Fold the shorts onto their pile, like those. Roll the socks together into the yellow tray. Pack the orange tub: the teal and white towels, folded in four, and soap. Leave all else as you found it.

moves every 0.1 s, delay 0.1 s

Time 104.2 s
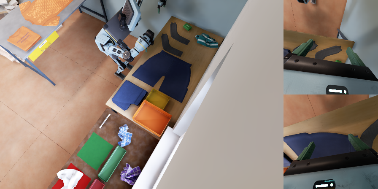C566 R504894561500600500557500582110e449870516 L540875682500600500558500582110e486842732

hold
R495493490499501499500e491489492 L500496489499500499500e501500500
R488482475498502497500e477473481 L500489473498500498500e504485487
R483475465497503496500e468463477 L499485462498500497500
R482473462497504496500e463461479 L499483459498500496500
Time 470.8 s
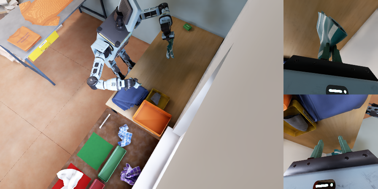C566 R476877445536583543423500564050e379838424 L555847537534594494593466487010e539814615

B508479486
L500500499501500500500 B510475483
B511472480
B512470478
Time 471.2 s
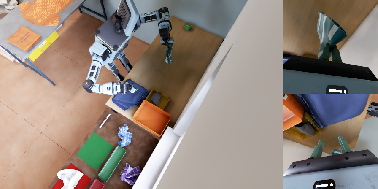C566 R468878431538582542426500567050e371838417 L551847519533594494592466483010e539814600

B512467477
B513465476
B514464475
B514464474
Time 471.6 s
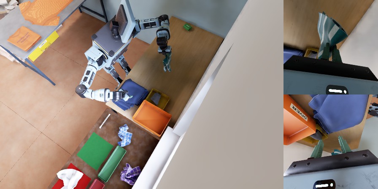C566 R454878412541582539431500572050e357838405 L544847494533594491591466476010e538814576

B514464474
B513464475
B512466477
B512469478
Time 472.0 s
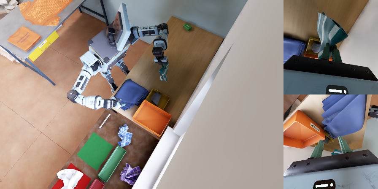C566 R438878392544582536437500578050e341838393 L534847467532594489589466469010e534814549

B511472480
B510475482
L500500501 B509478485
B507483488
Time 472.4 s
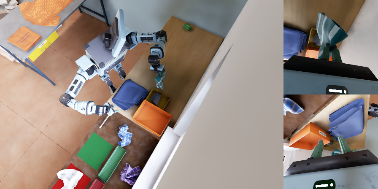C566 R425878378546582533442500581050e327838385 L525847447531594487587466464010e530814528

B505488491
B503492494
hold
hold
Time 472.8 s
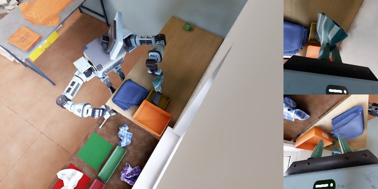C566 R420878373547582532444500583050e321838381 L521847439531594486586466462010e528814518

B500499500
B501498499
B501497498
B502496497
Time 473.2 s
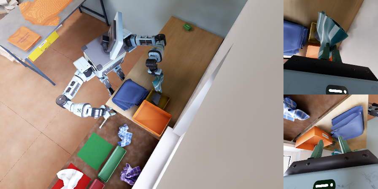C566 R419878373547582532444500583050e320838381 L521847439531594486586466462010e528814518

B502495496
B502494496
B502494496
B503493495
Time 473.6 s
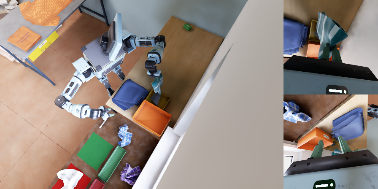C566 R417878370547582531445500583050e318838379 L519847435531594486585466461010e527814514

B503493495
B503492495
B503492494
B504491494
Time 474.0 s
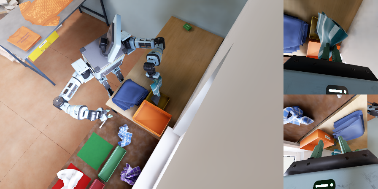C566 R413878367548582531446500584050e315838378 L516847430531594485585466459010e525814509

B504491494
B504491493
B504491493
B504490493
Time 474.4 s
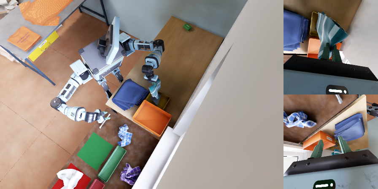C566 R408878362548582530448500585050e310838375 L513847423530594485584466457010e523814503

B504490493
B504490493
B503490493
B503490493
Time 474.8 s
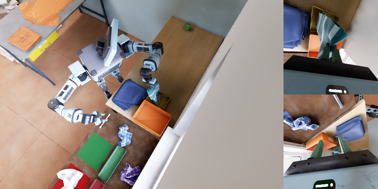C566 R403878358549582528450500586050e305838373 L509847417530594484583466456010e521814496

B504491494
B504491494
B504491494
B503492494
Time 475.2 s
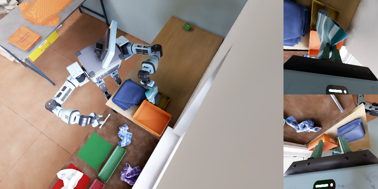C566 R398878354550582528451500587050e300838371 L505847411530594483582466454010e519814489

B503493494
B503493495
B502493496
B502494496
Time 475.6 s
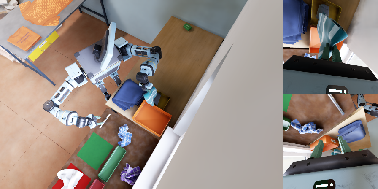C566 R394878351550582527453500588050e296838369 L501847406529594483581466453010e517814484

B502495496
B502496497
B502497498
B501497498
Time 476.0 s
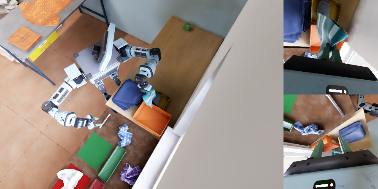C566 R391878349550582526454500589050e294838368 L499847402529594483581466452010e515814480

hold
hold
hold
hold
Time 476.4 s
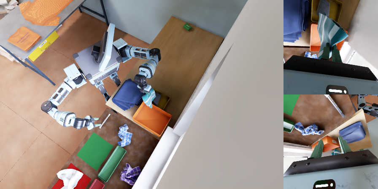C566 R390878348550582526454500589050e293838368 L498847402529594483581466452010e515814479

hold
hold
hold
hold
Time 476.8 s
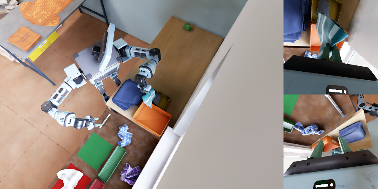C566 R390878348550582526454500589050e293838368 L499847402529594483581466452010e515814479

hold
hold
hold
hold
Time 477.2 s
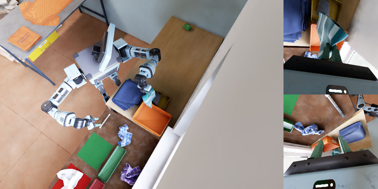C566 R390878348550582526454500589050e293838368 L499847402529594483581466452010e515814479

hold
hold
hold
hold
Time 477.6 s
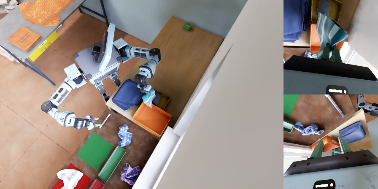C566 R390878348550582526454500589050e293838368 L499847402529594482581466452010e515814479

hold
hold
hold
hold
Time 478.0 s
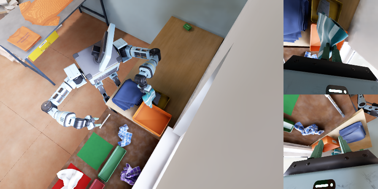C566 R390878348550582526454500589050e293838368 L499847402529594482581466452010e515814479

hold
hold
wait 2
L504500488
L508499475500501499500
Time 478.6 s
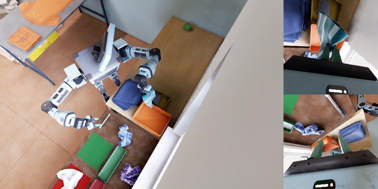C566 R390878348550582526454500589050e293838368 L499847401529594482581466452010e515814479

L508500470499501498500
L508499470
L509499471499501498500
L509499472499502498500
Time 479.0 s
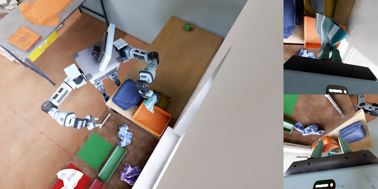C566 R390878348550582526454500589050e293838368 L502847388530594482580465451010e511815470

L509499471499502498500
L508499470499501498500e484497479
L508499471498501498500
L510498472498501498500
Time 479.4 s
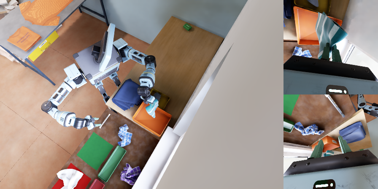C566 R390878348550582526454500589050e293838368 L506847375532593480578463450010e504814461

L515500477499501498500
L521501483499501497500
L524501485498500497500
L524501485498500498500
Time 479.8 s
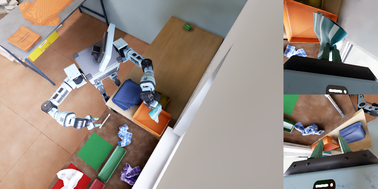C566 R390878348550582526454500589050e293838368 L513847365534592479577460450010e497815453

L524501485498501498500
L522503486498500497500
L514510491499500498500
L506516496
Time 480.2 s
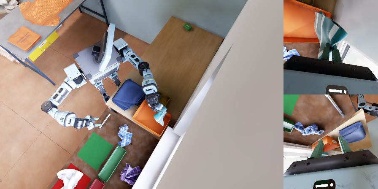C566 R390878348550582526454500589050e293838368 L523849359536590477576457452010e491817446

L503519499
L502521500
L502521499500500499500
L502520498e503506500
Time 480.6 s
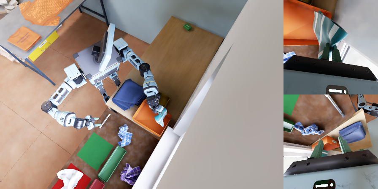C566 R390878348550582526454500589050e293838368 L524857359536590477576457452010e492821446

L505518496
L510516494
L512517493
L511515493
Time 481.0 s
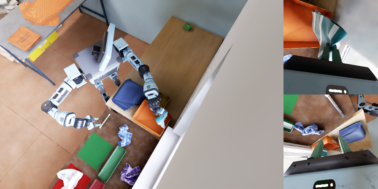C566 R390878348550582526454500589050e293838368 L527866356536590477576457451010e491825444

L506509495
L502503498
hold
hold
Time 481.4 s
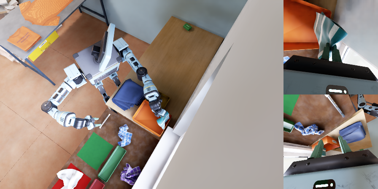C566 R390878348550582526454500589050e293838368 L530869355536590477576457452010e486828441

hold
hold
hold
hold
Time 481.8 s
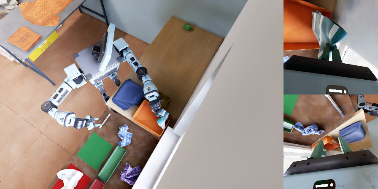C566 R390878348550582526454500589050e293838368 L530869355537590477576457452010e486828441

hold
hold
hold
hold
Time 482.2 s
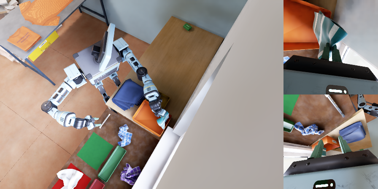C566 R390878348550582526454500589050e293838368 L530869355537590477576457452010e486828441

hold
hold
hold
hold
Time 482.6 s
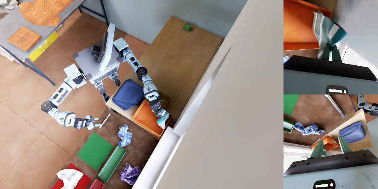C566 R390878348550582526454500589050e293838368 L530869355537590477576457452010e486828441

hold
hold
hold
hold
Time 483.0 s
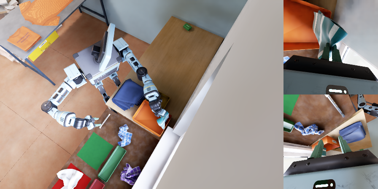C566 R390878348550582526454500589050e293838368 L530869355537590477576457452010e486828441

hold
hold
L503504495498500497500
L506509491497500495500
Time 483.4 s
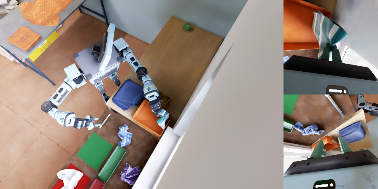C566 R390878348550582526454500589050e293838368 L530869355537590476576456452010e486828441

L507511489496500494500
L507511490496500493500
L504512494497501494500
L501514498498501496500
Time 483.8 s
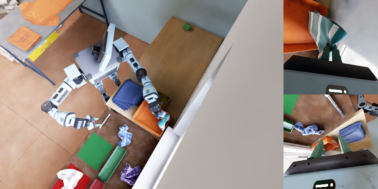C566 R390878348550582526454500589050e293838368 L532874350544585472572447454010e485831439

L500516500498500497500
L497515501498500498500
L490510505
L483506510499500499500
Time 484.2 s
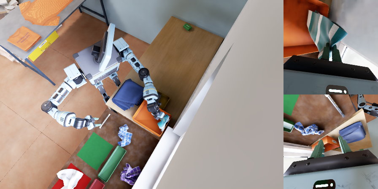C566 R390878348550582526454500589050e293838368 L531881351547583470570444455010e490835443

L479505514
L479505514e516493515
L478504513
L478505513
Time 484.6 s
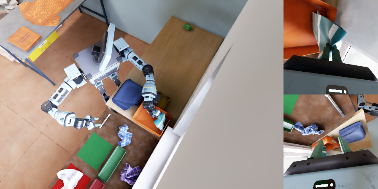C566 R390878348550582526454500589050e293838368 L522883357548582469569443456010e499833450

L479511513501500501500
L481517512502500502500
L482520511502500503500
L482519510502500503500
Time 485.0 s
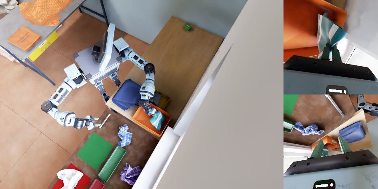C566 R390878348550582526454500589050e293838368 L513889363546584471571445455010e503834454

L489511506
hold
L500500501
hold
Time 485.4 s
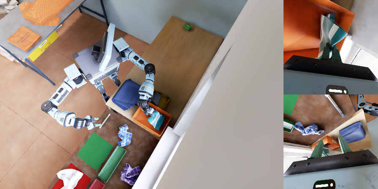C566 R390878348550582526454500589050e293838368 L510893365544585472572447454010e504836455

hold
hold
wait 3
L499501500
L493510504501500502500
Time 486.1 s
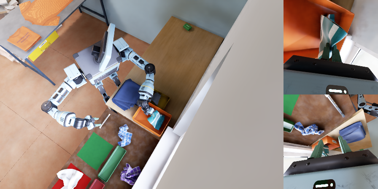C566 R390878348550582526454500589050e293838368 L510893365544585472572447454010e504836455

L486519508503500504500
L484523509503500505500
L483522509503500505500
L483523510504500505500e499507499
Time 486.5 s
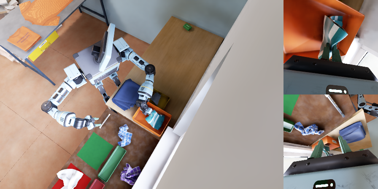C566 R390878348550582526454500589050e293838368 L504901368539588475575453453010e504839455

L483522510504500506500
L484522509504500507500
L485522510504500507500
L485521510504500507500
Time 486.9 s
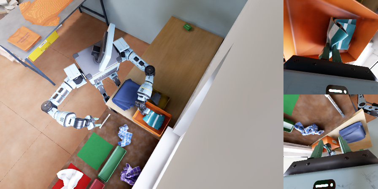C566 R390878348550582526454500589050e293838368 L497911373532593480578463450010e504843455

L485521509504500507500
L488517507503500505500
L492512505502500504500
L494510504502500504500
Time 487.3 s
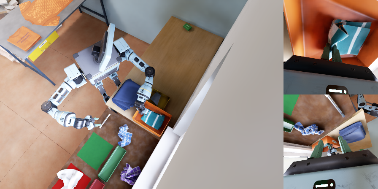C566 R390878348550582526454500589050e293838368 L491919376524596485581472449010e503848455

L494510504502500503500
L496506502
hold
hold
